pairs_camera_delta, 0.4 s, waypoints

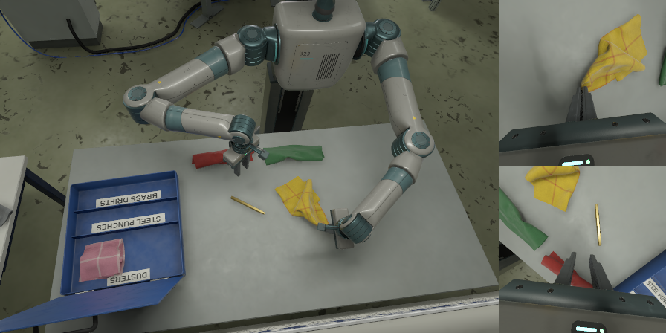R -31 8 1132, -3 45 89, -68 64 -35, 33. L 295 232 1149, -6 20 98, -10 -98 19, 2. Base. Camera 2045, 4 -45 -89

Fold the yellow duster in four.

R: position x=+59 y=+4 z=+16 rotation rx=-0.2 ry=+2.3 rz=+5.0 grip=+4 | L: position x=+0 y=+0 z=+0 rotation rx=+0.1 ry=+0.0 rz=+0.0 grip=-2 | base forward=+0 left=+0 turn_left=+0.0
